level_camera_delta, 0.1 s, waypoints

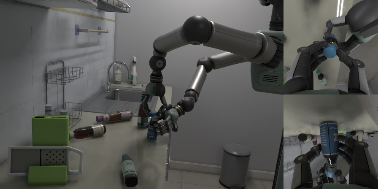R 84 437 1222, -73 38 -57, 61 -1 -79, 39, tips 0 -30 145, 23 26 146, 0 26 146, -23 23 146. L 79 364 1220, 0 100 0, 99 0 -15, 30, tips 0 22 144, 23 -17 146, 0 -25 147, -23 -17 145. Base. Camera 502, 1 22 97, 100 -6 0

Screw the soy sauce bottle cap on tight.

R499500499500500500486t500526491i500483495m500484496r500488496 L500503500500501500485t500495500i500500500m500510497r500500500
